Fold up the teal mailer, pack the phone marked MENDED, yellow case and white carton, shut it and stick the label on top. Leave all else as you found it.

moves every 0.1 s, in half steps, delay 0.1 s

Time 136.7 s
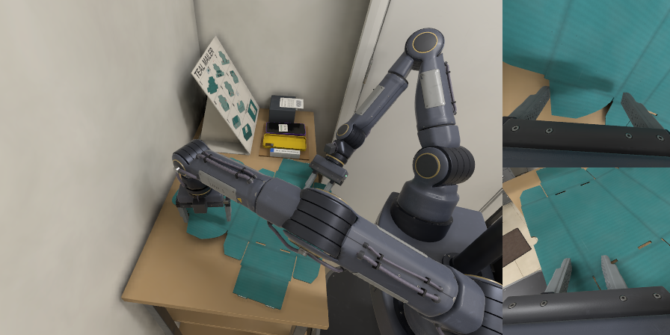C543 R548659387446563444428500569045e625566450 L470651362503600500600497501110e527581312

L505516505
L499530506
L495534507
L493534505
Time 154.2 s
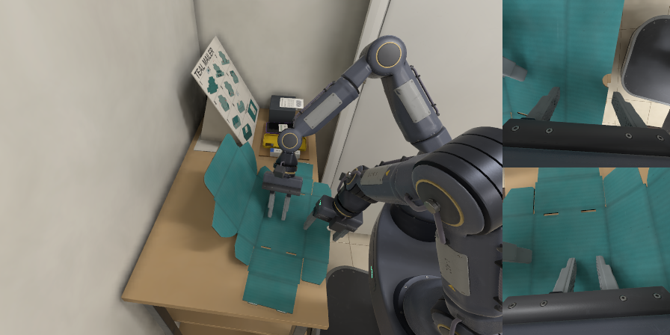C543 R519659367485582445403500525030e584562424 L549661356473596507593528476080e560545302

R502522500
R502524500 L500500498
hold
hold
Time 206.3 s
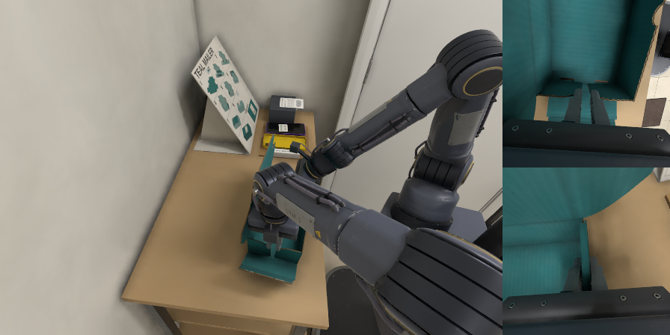C543 R525655393445582516528500596011e600543369 L515647338505600498596495472013e545556276

R502510500500500500503
R500512500
R500514500500500500497
R502516500
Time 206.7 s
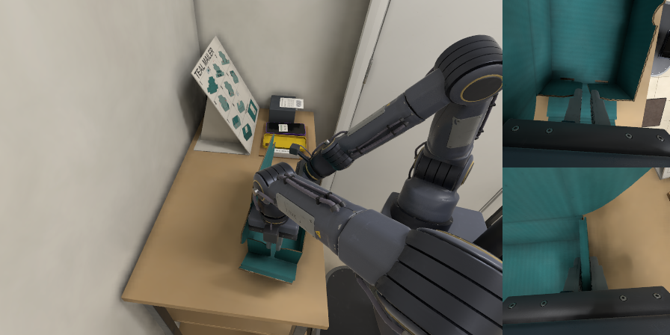C543 R525658393445582516528500596012e597545365 L515647338505600498596495472013e545556276

Re487518464
Re489516463
Re489514472
Re489514476
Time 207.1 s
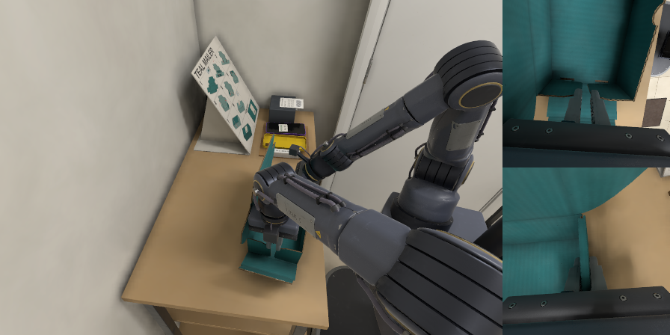C543 R525658393445582516528500596010e597545363 L515647338505600498596495472013e545556276

Re491514475
Re491514475
Re489514476
Re489514474
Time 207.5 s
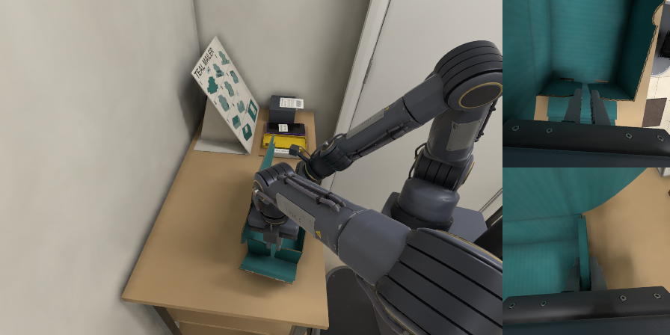C543 R525658393445582516528500596010e597545363 L515647338505600498596495472013e545556276

Re489514474
Re491514473
Re491514473
R502510500502500502504e491512475
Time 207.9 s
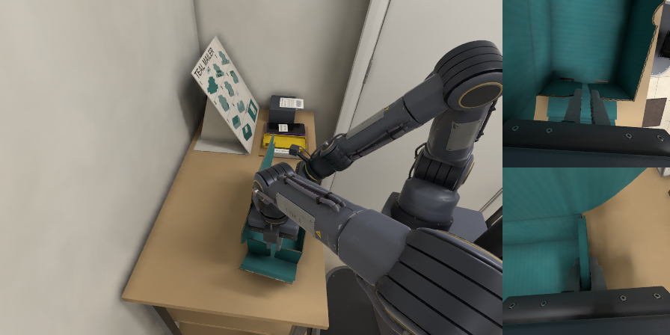C543 R525658393445582516528500596010e597545363 L515647338505600498596495472013e545556276

R502506500e492510481
R502502500500500502505e497506482
R502498500e501504486
R502494500e504500489 L502502500
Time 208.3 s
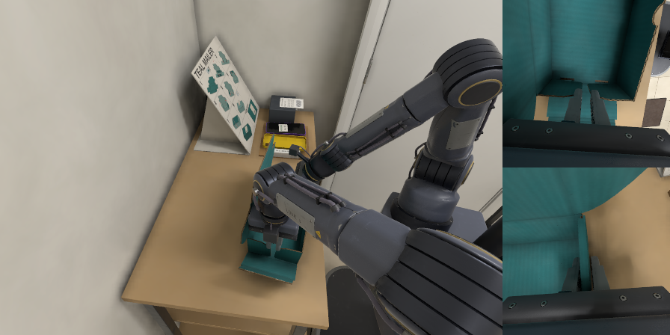C543 R525658393445582516529500596015e597545365 L515647338505600498596495472013e545556276

R502492500e505498493
R500490500e506498497
R500490500e507496505
R500490500e506494509
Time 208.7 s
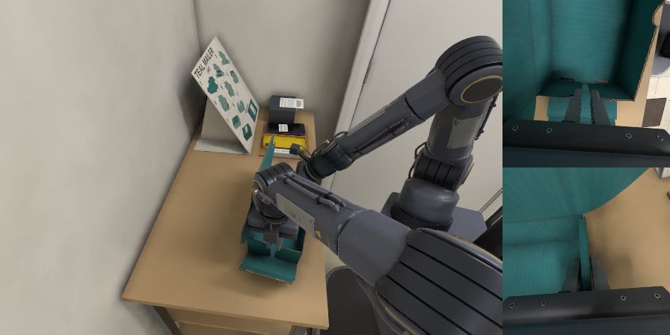C543 R525657393445582516528500596015e598544366 L515647338505600498596495472013e545556276

Re503496508
R502496500
hold
R502498500
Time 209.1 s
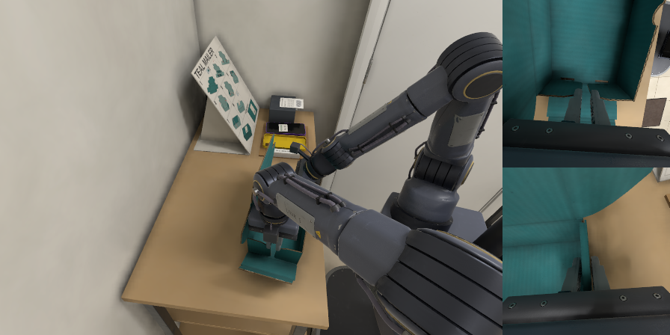C543 R525655393445582516529500596015e600543367 L515647338505600498596495472013e545556276

R502498502500500500496
hold
R502498500
hold
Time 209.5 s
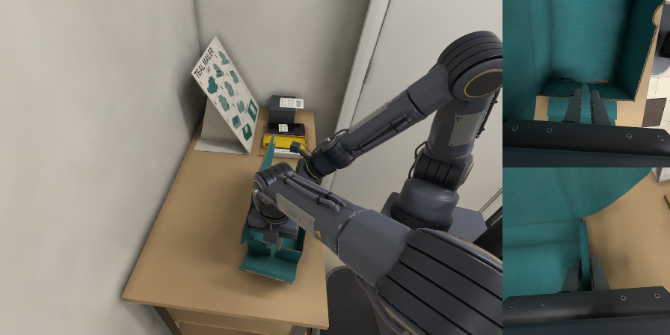C543 R525655393445582516529500596015e600543368 L515647338505600498596495472013e545556276

hold
hold
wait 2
R500502500
R500504500500500500503
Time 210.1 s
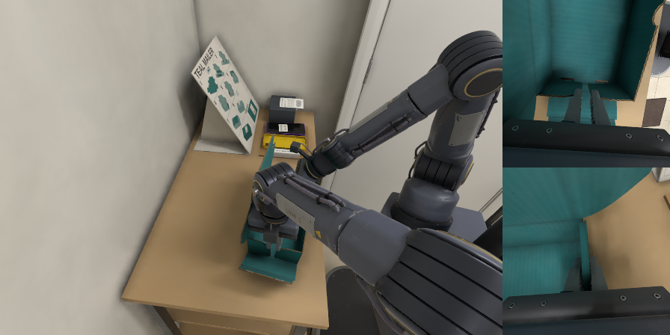C543 R525655393445582516529500596011e600543368 L515647338505600498596495472013e545556276

R502508500
R502512500
R502516500500500500497e484516466
R502516502e481518463
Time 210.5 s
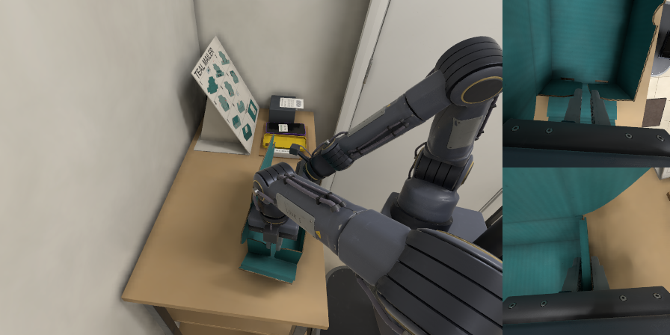C543 R525657393445582516529500596014e598544365 L515647338505600498596495472013e545556276

R502516500
R502516500
hold
hold
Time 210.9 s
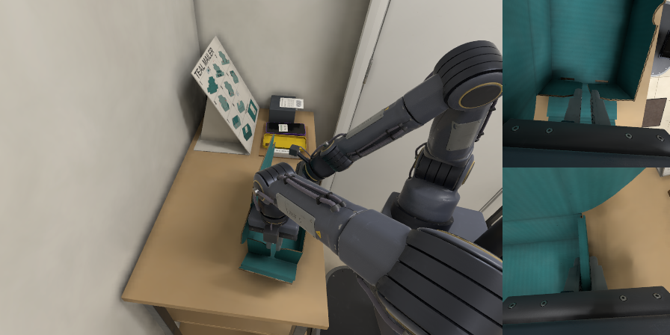C543 R525658393445582516529500596010e596545363 L515647338504600498596495472013e545556276

hold
hold
R502510500
R500504500
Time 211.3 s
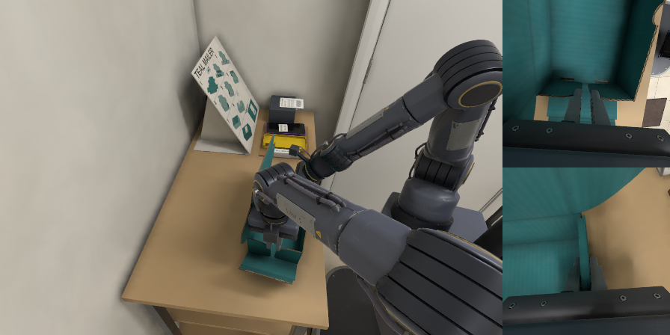C543 R525658393446582516529500596010e597545364 L515647338505600498596495472013e545556276

R500500500502498502500
R500494500502498502495
R500494500500498502495
R500494500501498504495
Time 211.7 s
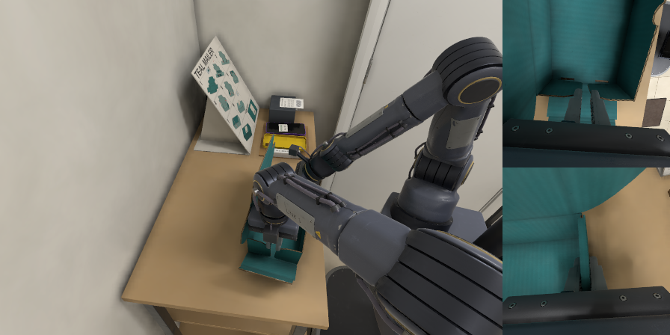C543 R525658393446583516529500596010e597545366 L514647338505600498596495472013e545556276

hold
hold
hold
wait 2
R500500500
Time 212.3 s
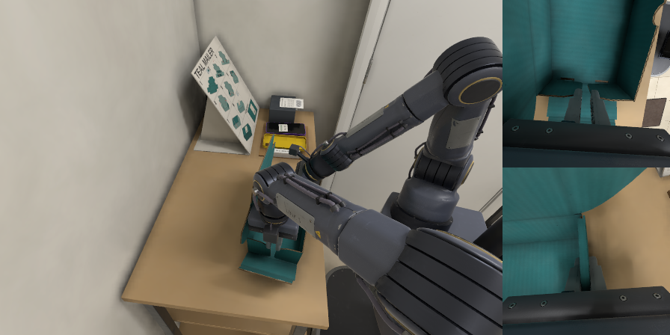C543 R525658393446582516529500596009e597545365 L515647338505600498596495472013e545556276

R500504500
R500506500
R500510500500498502506
R500512500
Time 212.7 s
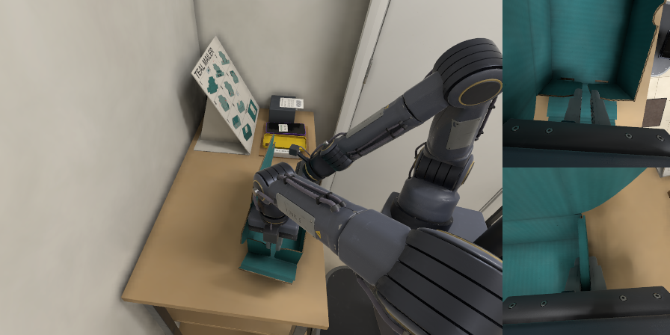C543 R525658393445582516528500596009e597545364 L515647338504600498596495472013e545556276

R500514500
hold
hold
hold
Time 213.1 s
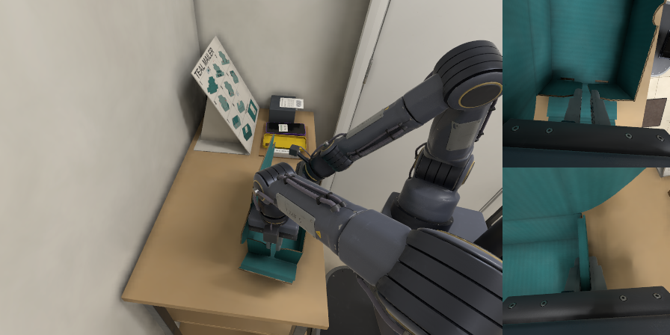C543 R525658393445582516528500596009e597545363 L515647338504600498596495472013e545556276

R500510500500500502510
R500508500500500502517
R500504500
R502500500500500502505
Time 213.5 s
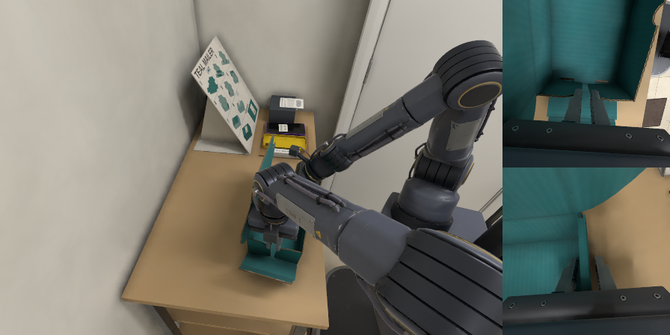C543 R525658393446582516528500596026e597545364 L514647338504600498596495472012e545556276

R510484498500500498500
R519462494499500496500
R526438495499498496500
R528426495501496494505
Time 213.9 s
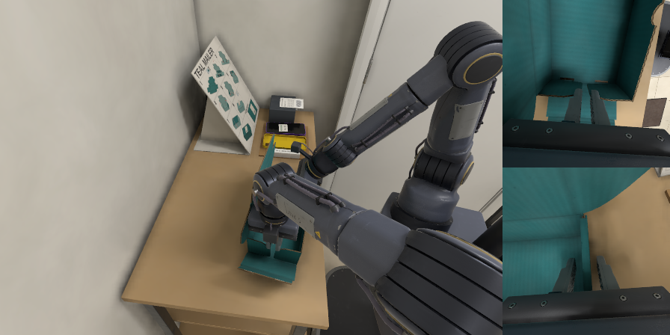C543 R528653392448584515528500596031e602541375 L514647338505600498596495472013e545556276

R524432496502486489500
R519448492502474487500
R511468494505458485500
R504484497507446482505
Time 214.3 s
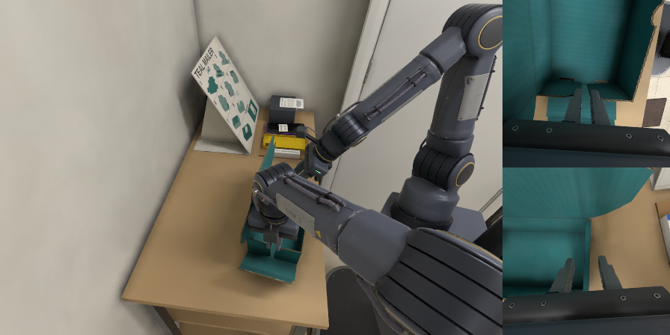C543 R533640391453588509514497599036e617538400 L515647338505600498596495472013e545556276

R498494500509438482500
R496498501511432482500
R496502499511432484500
R496502501509430482505
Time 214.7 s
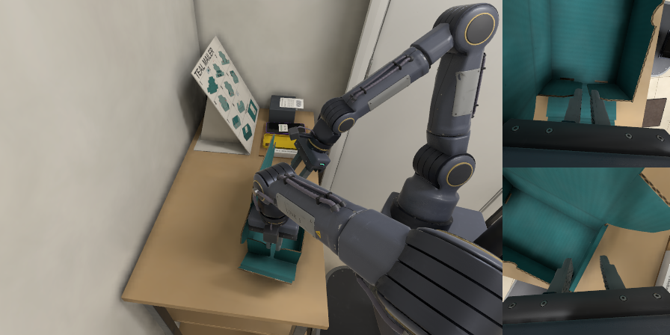C543 R532639391464593496468492594041e616540408 L515647338505600498596495472013e545556276

R496500503509430482500
R496500503511432484500
R498502502511432484500
R497502505509432482504
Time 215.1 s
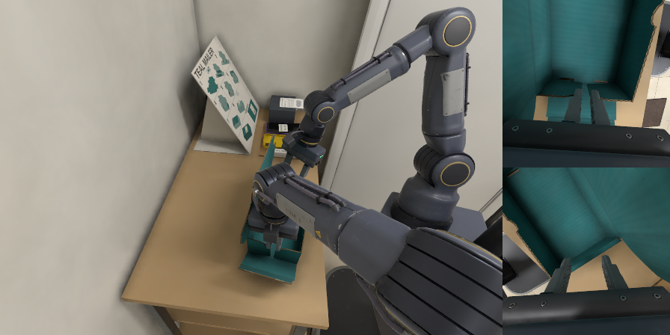C543 R531639391481598489424493565046e610543413 L515647338505600498596495472013e545556276

R495504505509440484500
R493508505508452488500
R491516506505474493500
R489524506502490498500 L502498500
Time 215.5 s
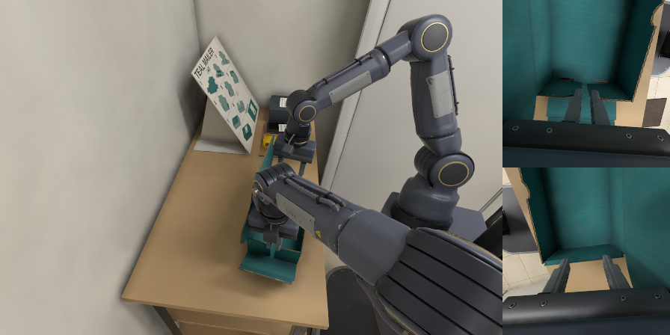C543 R529641392496599490405500530050e600547415 L515647338505600498596495472013e545556276

R492528501 L502478500503496504500
R498524500 L500458498506490509503
R504520499 L494456487508470511500
L485470474510450508505
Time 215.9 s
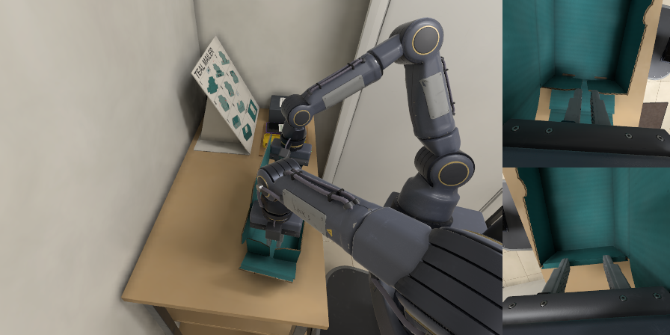C543 R528644393497599490404500527051e597549416 L514641337500600501598500478013e548553274

L483480464512440508500
L483484460514436508503
L480482459514434508500
L481482461513434506503
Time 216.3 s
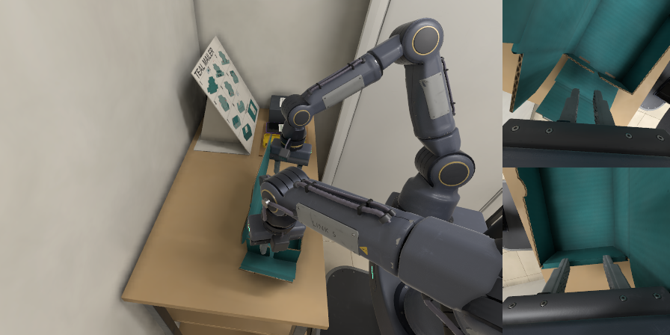C543 R528644393497599489404500527051e596550416 L510637328491599509595506530021e561547268

L483482460511434506500
L482482459511436506503
L480482457514434508500
L480482457514434508500
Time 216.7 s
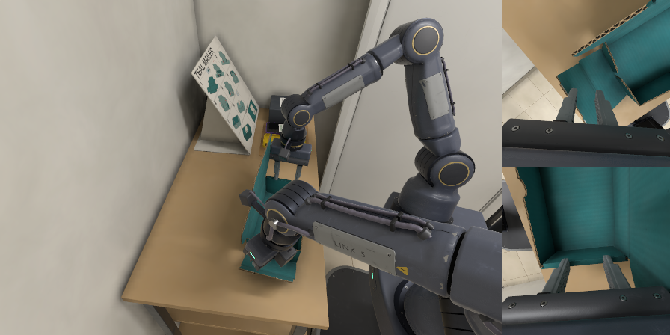C543 R528644393497599489404500527051e596550416 L506633321482598511573506568027e568544266

L480482457514434508500
L482488457512440512503
L482508455515456526500
L484528456517476538500
